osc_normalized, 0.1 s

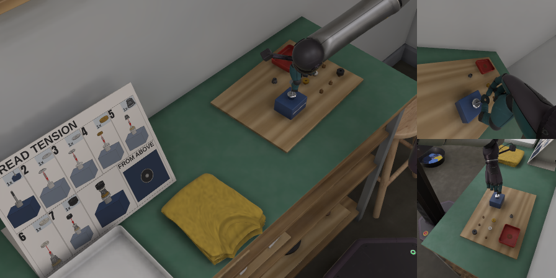R 547 17 112, 0 0 -100, 57 -82 0, 10, tips 18 29 107, 18 63 109, 7 45 63, -10 42 56, -22 42 51. Base. Camera -57 991 1186, 45 -46 -76, -72 -69 0

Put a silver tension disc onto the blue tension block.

[0.000, -0.003, -0.010, 0.000, 0.000, 0.000, 1.00, 0.000, 0.000, 0.000, 0.000, 0.000, 0.000, 0.000, 0.000, 0.000, 0.000, 0.000, 0.000, 0.000, 0.000, 0.000, 0.000, 0.000, 0.000]
